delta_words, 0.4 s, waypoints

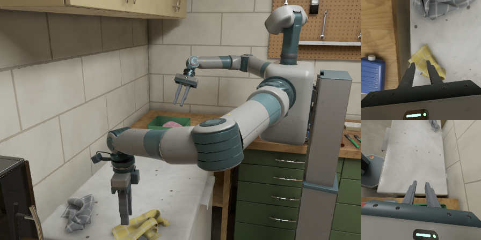R -9 418 1627, -32 82 -48, -93 -18 32, 29. L -168 580 810, 1 100 0, 4 0 100, 39. Base. Camera 665, 0 30 95, 100 -1 0

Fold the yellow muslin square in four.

R right 26 up 7 near 122 tipnear 27 cw 12 tipleft 3 L right 3 down 48 near 20 cw 8 B500500500
